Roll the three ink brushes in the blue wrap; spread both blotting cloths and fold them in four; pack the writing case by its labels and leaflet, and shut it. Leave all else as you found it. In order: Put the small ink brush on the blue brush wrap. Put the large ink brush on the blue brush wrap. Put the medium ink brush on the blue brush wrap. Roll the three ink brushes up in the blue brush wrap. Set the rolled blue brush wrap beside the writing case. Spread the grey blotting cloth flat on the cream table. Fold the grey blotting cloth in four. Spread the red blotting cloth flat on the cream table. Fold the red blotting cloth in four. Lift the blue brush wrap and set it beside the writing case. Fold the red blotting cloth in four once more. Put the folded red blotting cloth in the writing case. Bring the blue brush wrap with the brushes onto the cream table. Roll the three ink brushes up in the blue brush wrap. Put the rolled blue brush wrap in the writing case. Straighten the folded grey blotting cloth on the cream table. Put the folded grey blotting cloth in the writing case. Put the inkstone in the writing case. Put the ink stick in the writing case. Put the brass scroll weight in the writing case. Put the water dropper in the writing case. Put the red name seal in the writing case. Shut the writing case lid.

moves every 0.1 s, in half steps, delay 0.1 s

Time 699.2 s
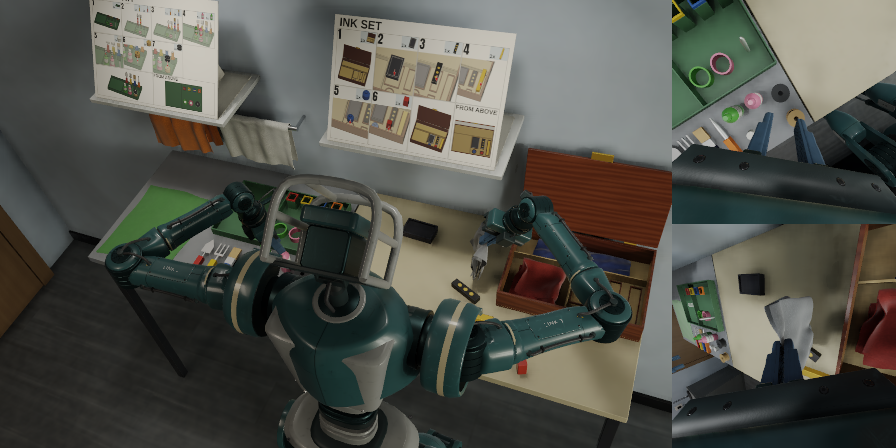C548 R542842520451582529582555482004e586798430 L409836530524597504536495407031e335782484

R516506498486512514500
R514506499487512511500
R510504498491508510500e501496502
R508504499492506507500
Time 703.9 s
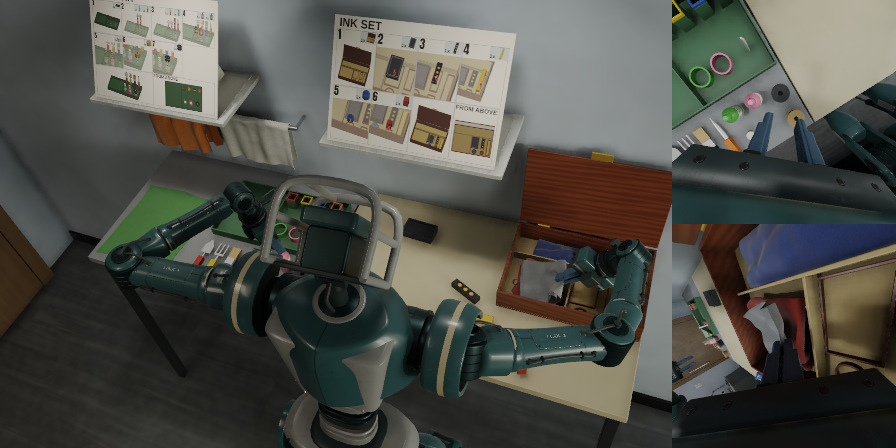C548 R587865501437572528566569470004e586805422 L409836530524597504536495407031e335782484

R496506501501500504500
R494512502
R493516503502500506500
R493516503504502505500
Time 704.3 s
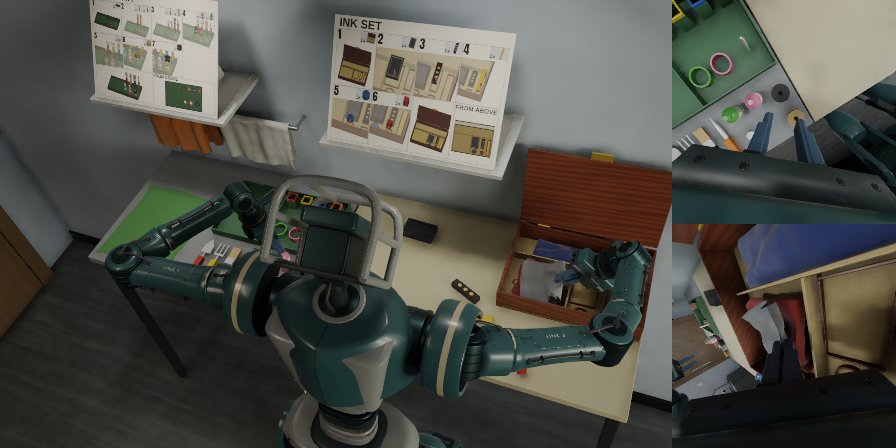C548 R586867501435571529564571471004e585807423 L409836530524597504536495407031e335782484

R494516502504500505500
R496512501501500504500
hold
hold
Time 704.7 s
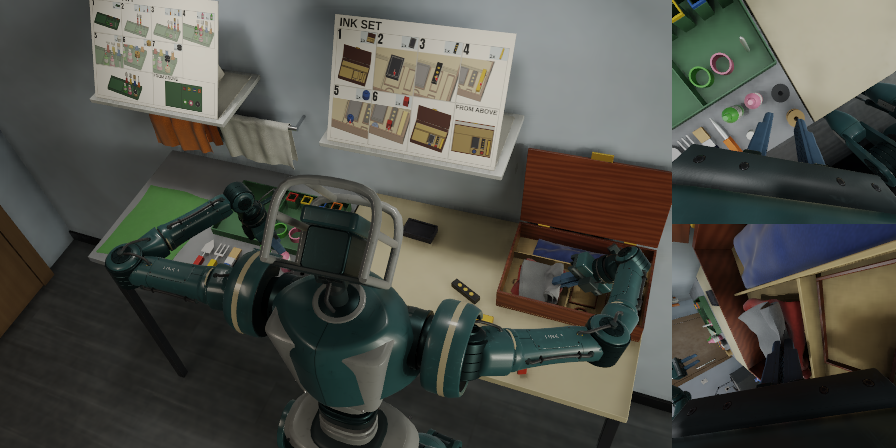C548 R585869502433568530562573472004e584809423 L409836530524597504536495407031e335782484

hold
hold
R500500500500500500510
R500500500500500500504
hold
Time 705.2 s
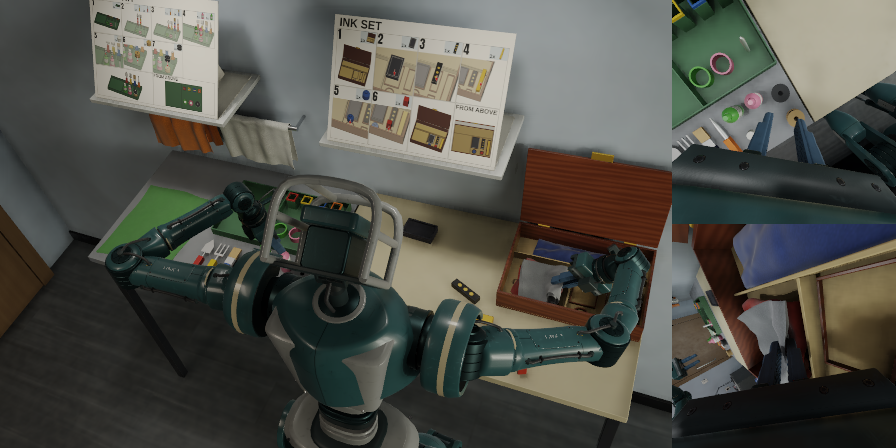C548 R585869502434568530562573472014e585809423 L409836530524597504536495407031e335782484

hold
hold
hold
R502498499500500500506
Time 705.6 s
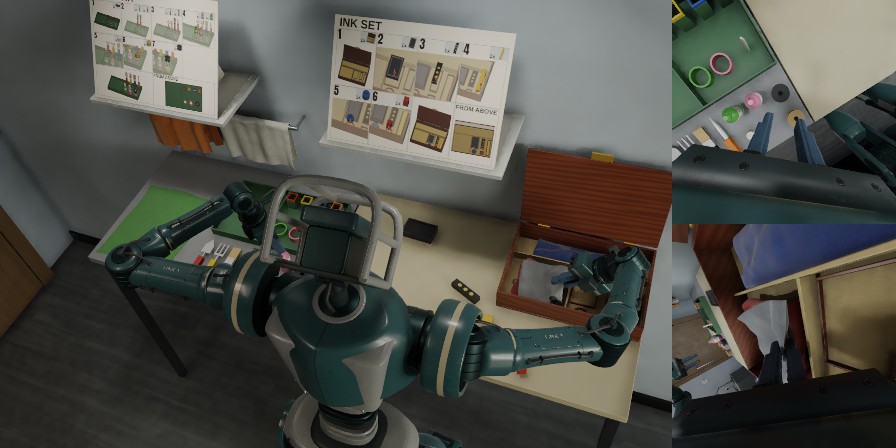C548 R585869501434568530562573472005e585809423 L409836530524597504536495407031e335782484

R506496498
R511494496499500498510
R517492493
R520488492499500496500
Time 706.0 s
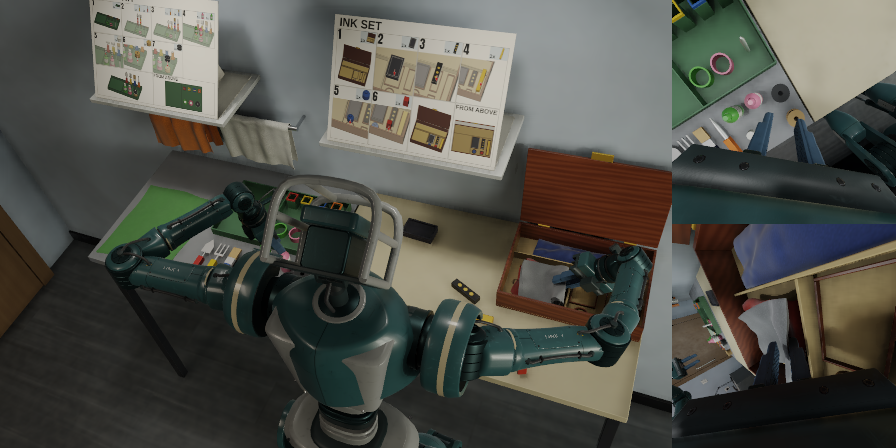C548 R587868501434569530563572471016e585808423 L409836530524597504536495407031e335782484

R520484490499500496500
R518478491496500491500
R518468491494500485500
R515462494490500480505
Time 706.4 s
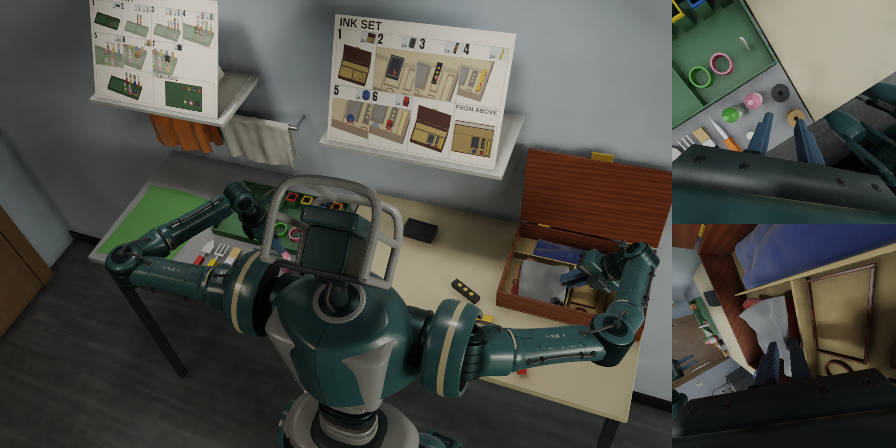C548 R591863499440575528569566469016e586804421 L409836530524597504536495407031e335782484

R513462495489500478500
R507472495491500482500
R505486496
hold
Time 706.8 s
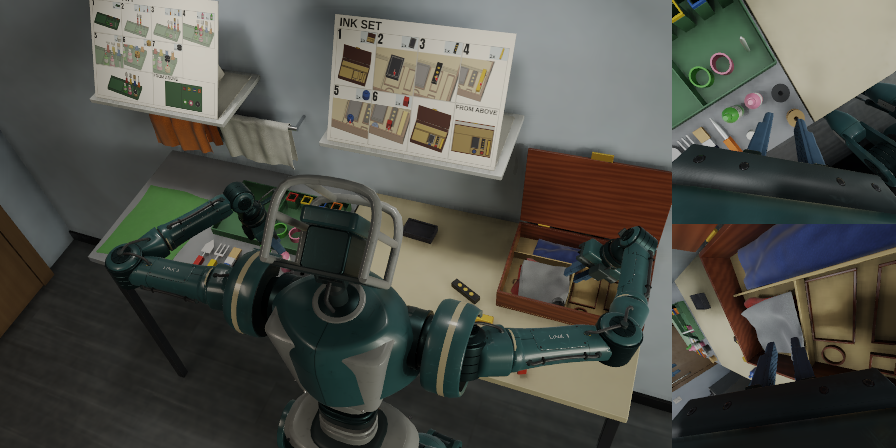C548 R593858498448582524575557466021e588800418 L409836530524597504536495407031e335782484

hold
hold
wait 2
R486494508503496497503e502488495
R469490514505492492509
